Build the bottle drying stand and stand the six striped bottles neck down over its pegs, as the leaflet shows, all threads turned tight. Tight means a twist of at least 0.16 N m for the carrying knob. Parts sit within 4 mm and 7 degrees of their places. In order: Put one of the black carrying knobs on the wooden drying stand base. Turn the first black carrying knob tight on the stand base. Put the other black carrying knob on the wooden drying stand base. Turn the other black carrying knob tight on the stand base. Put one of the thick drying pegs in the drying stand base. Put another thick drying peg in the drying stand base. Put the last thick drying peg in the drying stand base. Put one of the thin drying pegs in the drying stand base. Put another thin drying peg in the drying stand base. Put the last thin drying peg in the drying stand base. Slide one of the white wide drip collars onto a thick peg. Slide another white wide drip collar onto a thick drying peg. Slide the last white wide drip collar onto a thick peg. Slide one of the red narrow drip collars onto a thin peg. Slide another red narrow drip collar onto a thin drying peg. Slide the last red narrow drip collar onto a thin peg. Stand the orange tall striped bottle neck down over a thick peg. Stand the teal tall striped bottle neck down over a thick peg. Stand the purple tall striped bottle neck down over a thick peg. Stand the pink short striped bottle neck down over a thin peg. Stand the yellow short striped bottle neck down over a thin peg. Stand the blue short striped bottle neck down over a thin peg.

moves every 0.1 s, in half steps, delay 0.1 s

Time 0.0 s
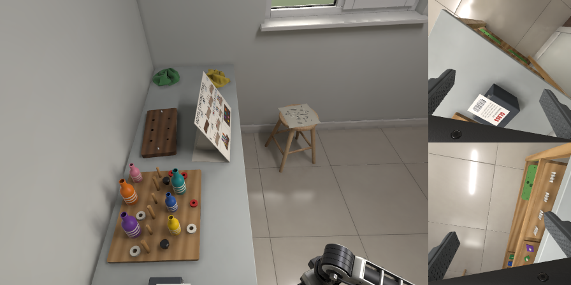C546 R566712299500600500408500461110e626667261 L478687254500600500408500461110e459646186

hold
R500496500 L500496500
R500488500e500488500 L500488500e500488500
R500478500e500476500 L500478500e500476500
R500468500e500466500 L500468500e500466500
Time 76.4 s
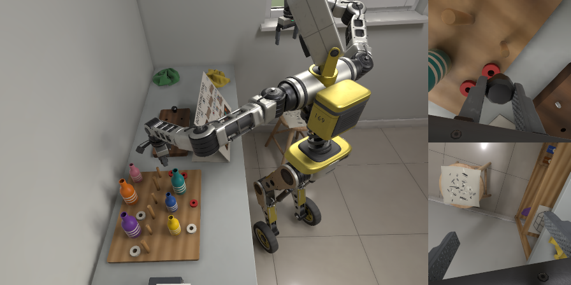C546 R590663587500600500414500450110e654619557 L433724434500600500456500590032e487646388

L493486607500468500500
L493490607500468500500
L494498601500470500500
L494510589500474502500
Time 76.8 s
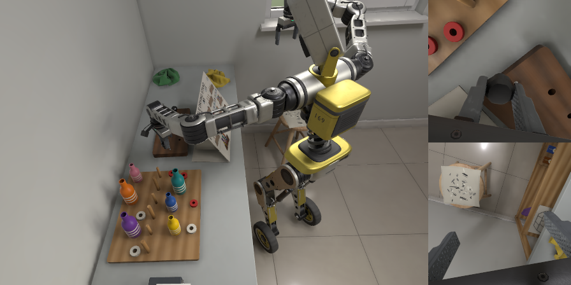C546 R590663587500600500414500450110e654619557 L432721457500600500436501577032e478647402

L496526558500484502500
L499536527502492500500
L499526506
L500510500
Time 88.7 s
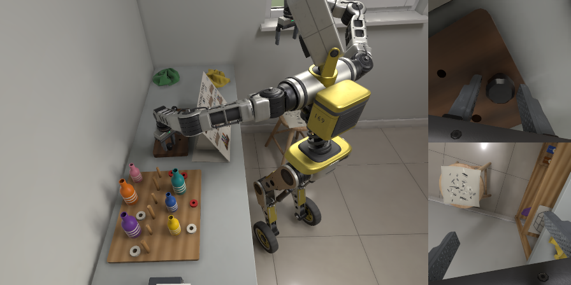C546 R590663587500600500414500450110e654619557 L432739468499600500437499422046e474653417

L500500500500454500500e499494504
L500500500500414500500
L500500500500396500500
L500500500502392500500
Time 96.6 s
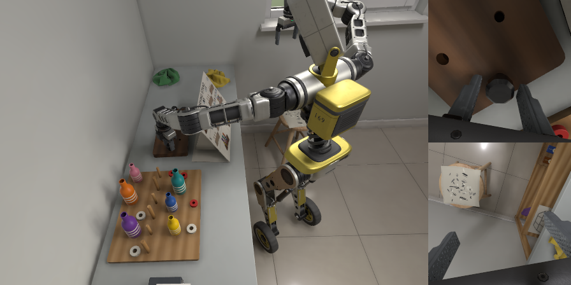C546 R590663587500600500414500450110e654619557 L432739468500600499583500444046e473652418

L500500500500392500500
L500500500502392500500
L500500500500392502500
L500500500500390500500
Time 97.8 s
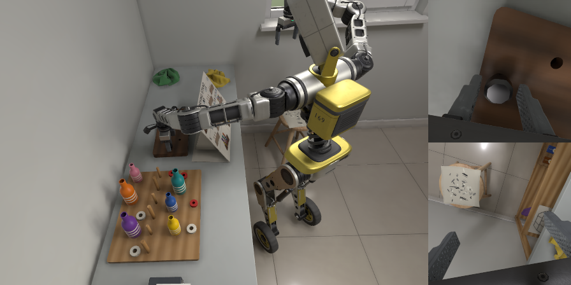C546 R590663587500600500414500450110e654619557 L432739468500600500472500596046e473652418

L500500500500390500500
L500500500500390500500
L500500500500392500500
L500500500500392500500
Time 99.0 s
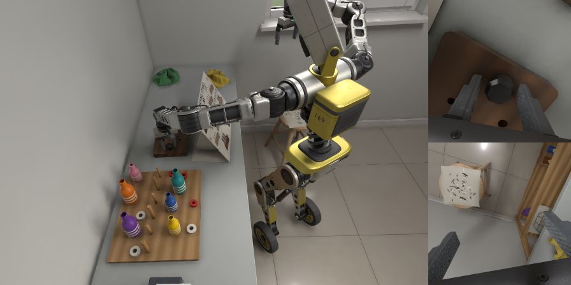C546 R590663587500600500414500450110e654619557 L432739468499600499405499468032e473651418

hold
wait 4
L500500500500546500500
L500500500500592500500
L500500500500608500500
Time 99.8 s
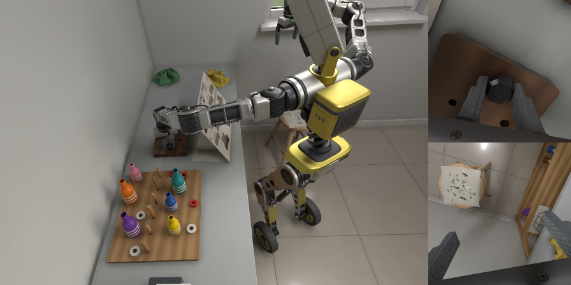C546 R590663587500600500414500450110e654619557 L432739468499600499402499481032e473651418

L500500500500608500500
L500500500500608498500
L500500500498608498500
L500500500498608500500
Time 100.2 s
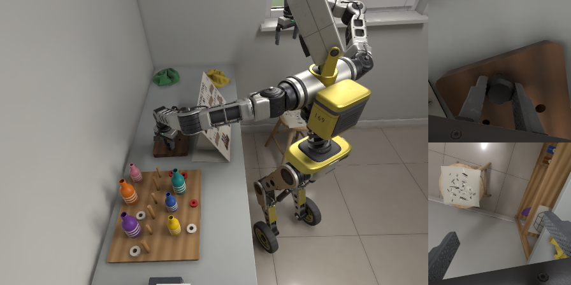C546 R590663587500600500414500450110e654619557 L432739468499600500418500558032e473652418

L500500500498608500500
L500500500498610498500
L500500500498610498500e500496502
L500500500498608500500
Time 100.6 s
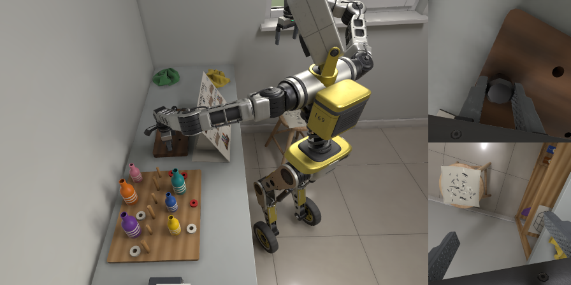C546 R590663587500600500414500450110e654619557 L432739468499600500486500599032e474653417

L498500500498608500500
L498500500498610500500
L498500500498610500500
L500500500498608500500
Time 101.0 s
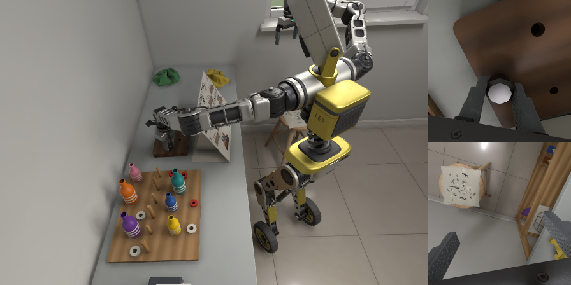C546 R590663587500600500414500450110e654619557 L432739468500600500571500571032e474653417

L500500502498608500500e499498504
L500498502498610500500
L500498502498610500500
L500498502500608500500
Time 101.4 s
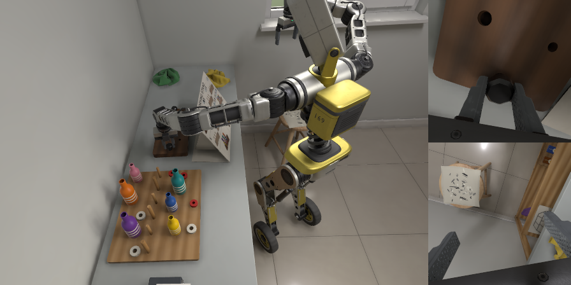C546 R589663587500600500414500450110e654619557 L432739468500600500600500507032e473652418

L500498502500608500500
L500498502500608500500
L500498502500610500500e500494500
L500498502500610500500
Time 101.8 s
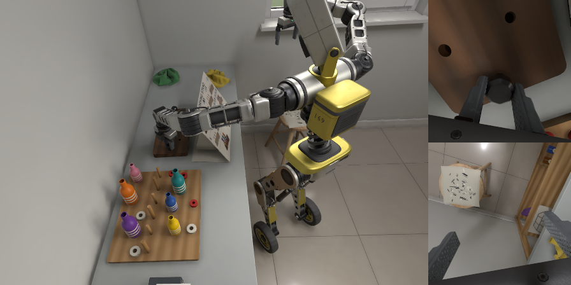C546 R589663587500600500414500450110e654619557 L432739468500600500567500425032e473653418

L500498502500608500500
L500498502500608500500
L500498502500608500500
L500498500500608500500
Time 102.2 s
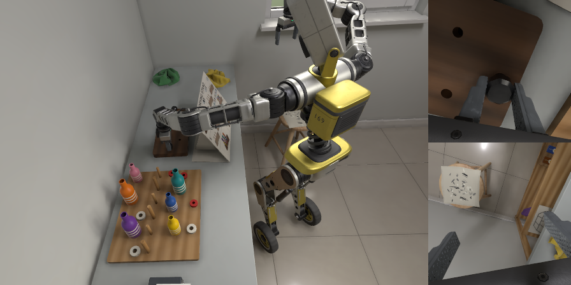C546 R589663587500600500414500450110e654619557 L432739468500600500501500400032e473653418

L500498500500602500514
L500498500500564500500
L500498500500524500500
hold
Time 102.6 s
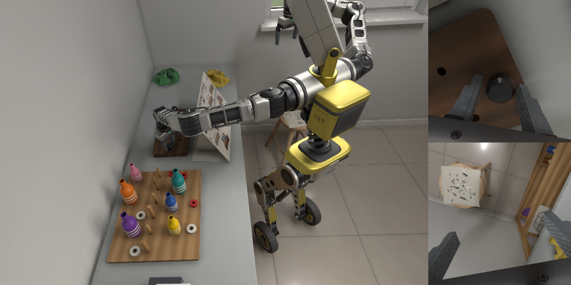C546 R590663587500600500414500450110e654619557 L432739468500600500437500422046e474653417

L500502498498492500500
L500500498500452500500
L500500500500414500500e499494504
L500500500500396500500
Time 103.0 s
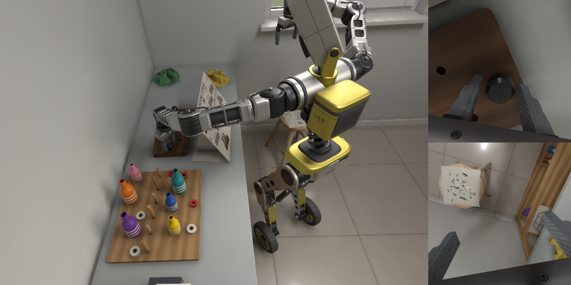C546 R590663587500600500414500450110e654619557 L432739468500600500457500410046e474653418

L500500502500392500500
L500502500500390500500
L500500500500390502500
L500498500500392502500
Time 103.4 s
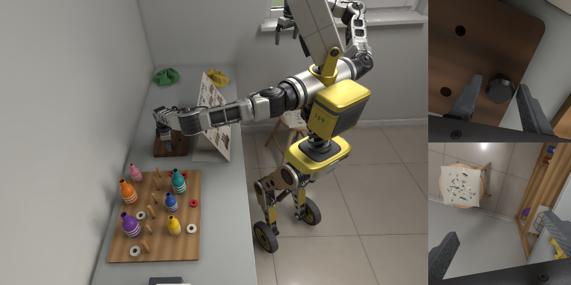C546 R590663587500600500414500450110e654619557 L432739468500600499536499407046e473653418

L500500500502392500500
L500500500502392500500
L500500500500392500500e500494500
L500500500500392500500
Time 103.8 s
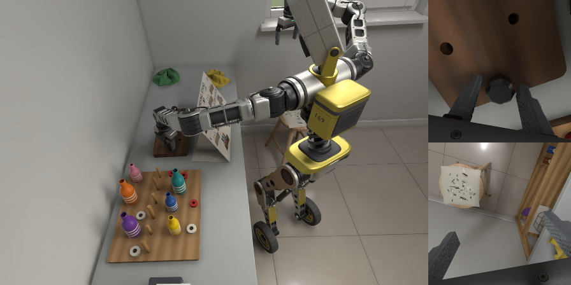C546 R590663587500600500414500450110e654619557 L432739468500600500592500462046e473652418

L500500500500390500500
L500500500500390500500
L500500500500392502500
L500500500500392502500
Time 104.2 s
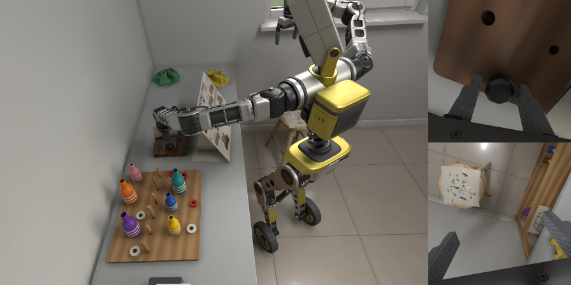C546 R590663587500600500414500450110e654619557 L432739468500600500591500542046e473653418

L500500500500392500500
L500500500500392500500e499494504
L500500500500392500500
L500500502500392500500
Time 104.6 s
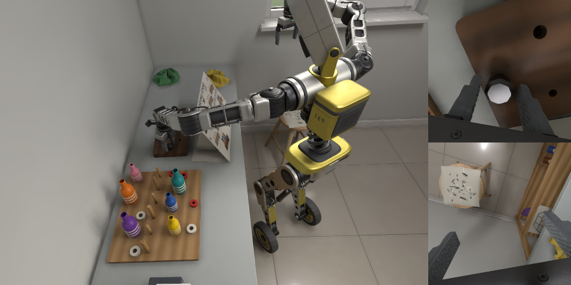C546 R590663587500600500414500450110e654619557 L432739468500600499542501591046e473652418

L500500500500392500500
L500500500500392502500
L500500498500390502500
L500500500500390500500
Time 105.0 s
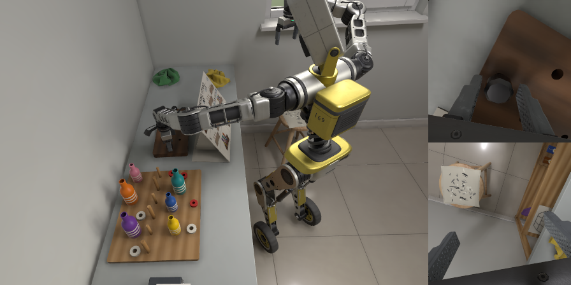C546 R590663587500600500414500450110e654619557 L432739468499600499453500588046e473652418

L500500500500392500500
L500500500500392500500e499492504
L500500500502392500500
L500498502502392502500
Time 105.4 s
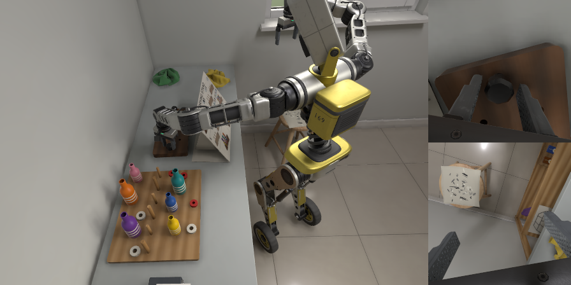C546 R590663587500600500414500450110e654618557 L432739468500600499403500526046e473651418

L502500500500398500500
L500500500500436500500
hold
hold
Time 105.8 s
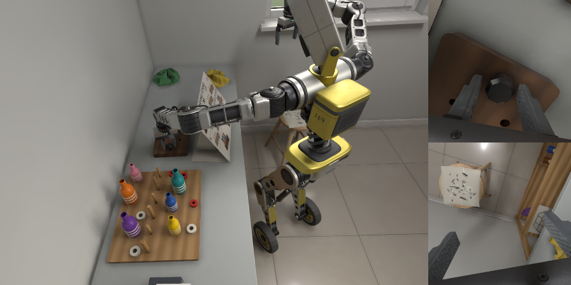C546 R590663587500600500414500450110e654619557 L432739468499600500405499468046e473651418

L500500500500500500460
L500500500500500500460
L500500500500500500467
hold
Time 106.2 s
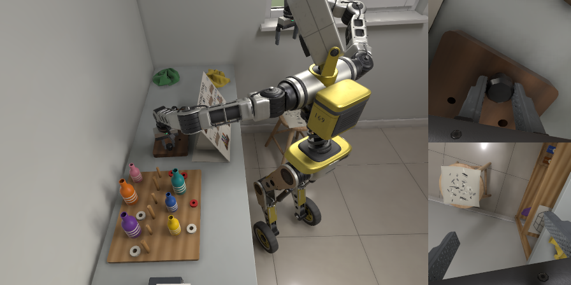C546 R590663587500600500414500450110e654619557 L432739468499600500405499468032e473651418

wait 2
L500500500500546500500
L500500500500592500500
L500500500498608500500
L500500500498608500500
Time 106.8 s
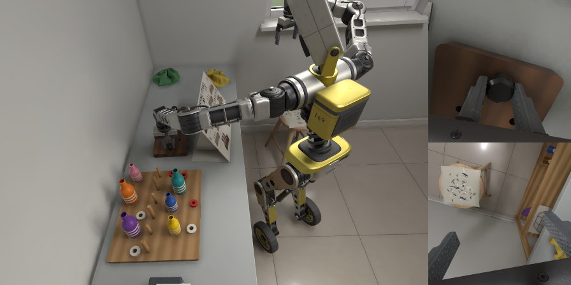C546 R590663587500600500414500450110e654619557 L432739468499600500400499501032e473652418

L500500500500608500500
L500500500500608500500
L500500500498608500500
L498500500498608500500e497496507
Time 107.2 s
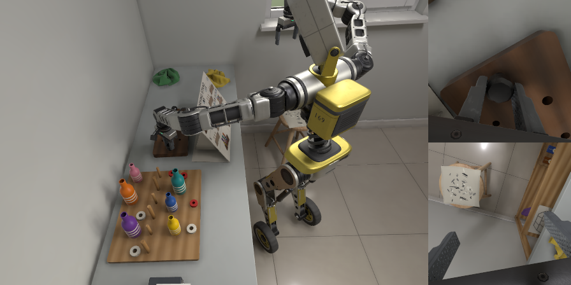C546 R590663587500600500414500450110e654619557 L432739468499600500440500580032e474652417

L498500500498610500500
L498500500498610500500
L498500500498608500500
L498500500498608500500
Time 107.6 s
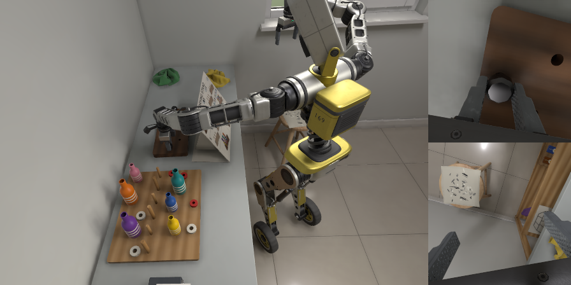C546 R590663587500600500414500450110e654619557 L432739468500600500507500600032e473652418

L498500500498610500500
L498500502498610500500
L498500502498608500500
L498500502498608502500
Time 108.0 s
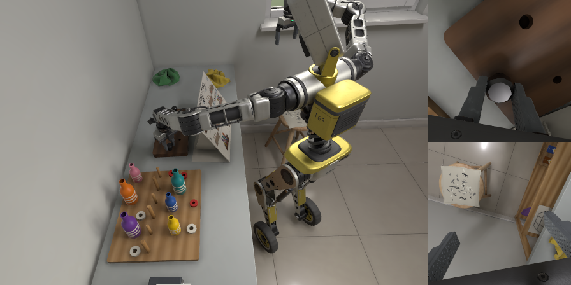C546 R590663587500600500414500450110e654619557 L432739467500600500584500555032e474653418

L498500502500610502500e498494502
L500500502500610500500
L500500502500608500500
L500498502500608500500
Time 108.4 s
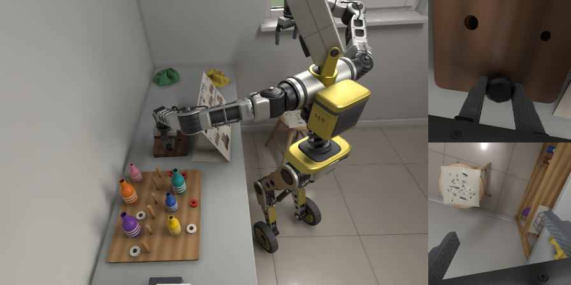C546 R590663587500600500414500450110e654619557 L432739467500600499597500477032e473652418

L500498502500610500500
L500500502500606500500
L500500500500568500500
hold
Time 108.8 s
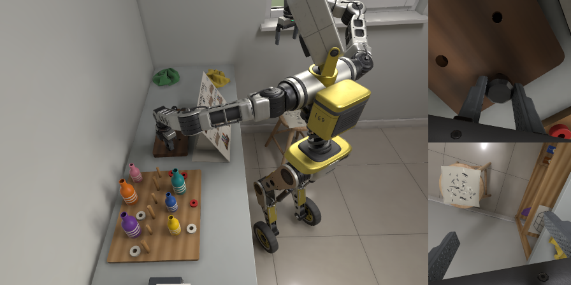C546 R590663587500600500414500450110e654619557 L432739468500600500556500417033e473653418

hold
L500500500500504500500
L500500500500504500518
hold
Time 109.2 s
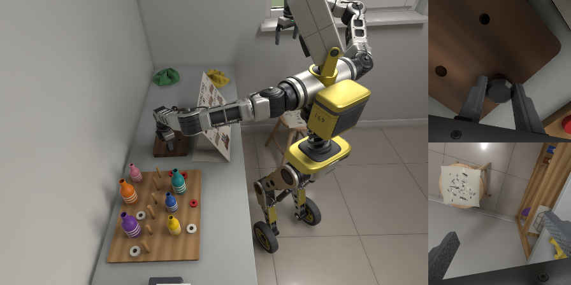C546 R590663587500600500414500450110e654619557 L432739468500600500553500415032e474653418

hold
hold
hold
hold
L500476500
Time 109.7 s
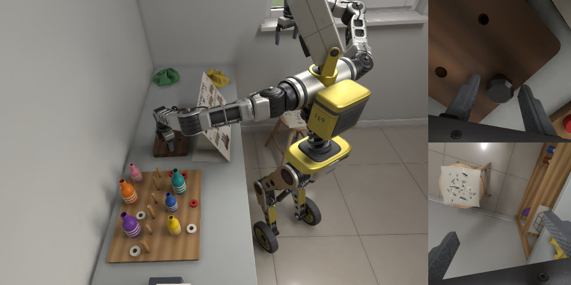C546 R590663587500600500414500450110e654619557 L432739468499600500552500414050e473653418

L499452496500498500500
L498440480502488500500
L500444464502476500484
L497458452504468499500
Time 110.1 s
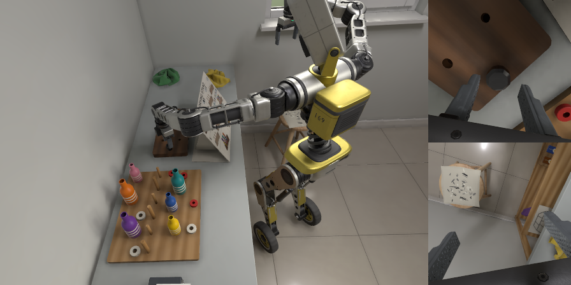C546 R590663587500600500414500450110e654619557 L432730466499600500555501416050e474650413

L496476446504466499500
L496486444504464499500
L496488444504464499500
L498488442504462501500
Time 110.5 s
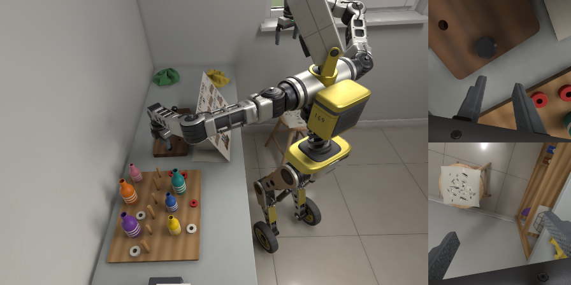C546 R590663587500600500414500450110e654619557 L431723453499600503576503436034e479647400

L498488442504462501500
L496488442504464499500
L494488444506464499500e522496462
L496488444506464499500e524498461
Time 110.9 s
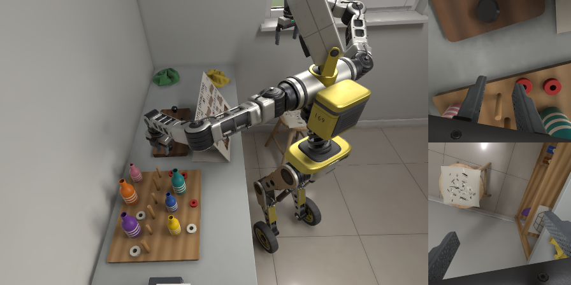C546 R590663587500600500414500450110e654619557 L430721441497600506591505460034e485645391

L496488444504464499500e524498463
L496488444504464501500e526498465
L496490442504464501500e527498467
L496490442504464499500
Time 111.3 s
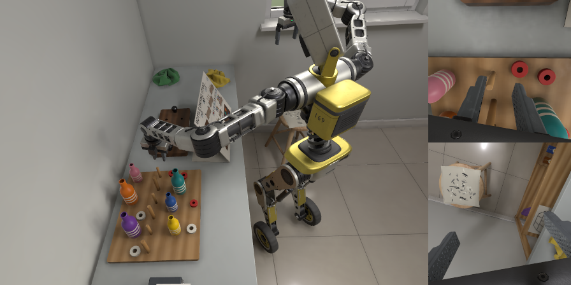C546 R590663587500600500414500450110e654619557 L429718430495599509598506483034e489645385

L496488444504462499500
L496488444504462501500
L496488442504464501500
L496488442504464499500
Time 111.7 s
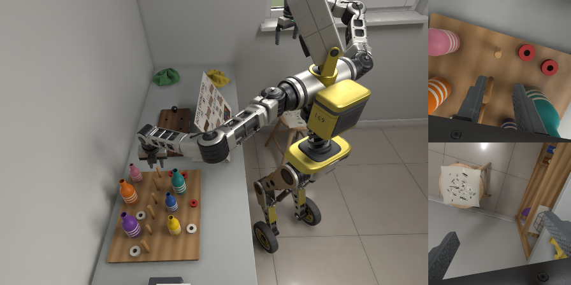C546 R590663587500600500414500450110e654619557 L429716417492599511599507511034e495644379

L496488442504464499500
L496488442504464501500e523506480
L494488442504464501500e523506482
L494488442504462499500
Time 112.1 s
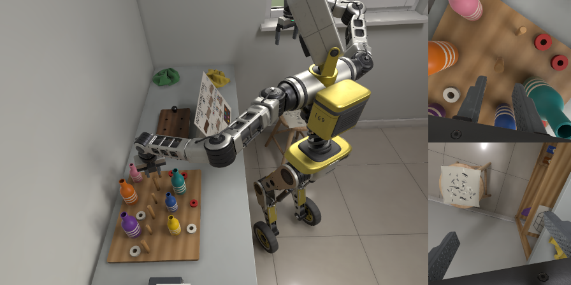C546 R590663587500600500414500450110e654619557 L428713404489599511592506538034e500644374

L496488442504462499500
L496488442504464501500
L496488442504464501500
L496488442506464499500
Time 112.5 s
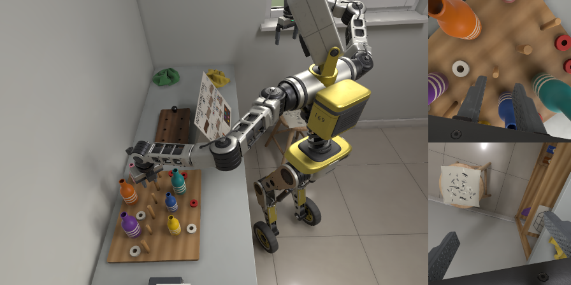C546 R590663587500600500414500450110e654619557 L426710390485598511576504565034e505643371

L496490442504464499500
L496498442504464501500
L496508446504466501500
L498526464502478500500e502516498
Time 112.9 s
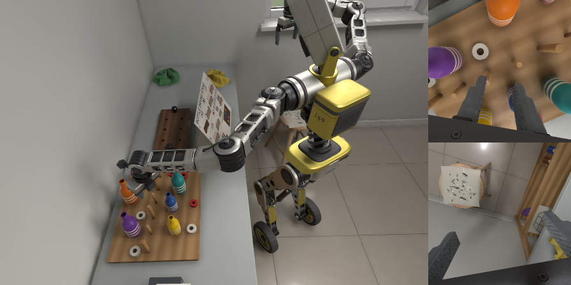C546 R590663587500600500414500450110e654619557 L426709377482598511555501584034e506643369

L497538484500490500500
L497528496
hold
hold
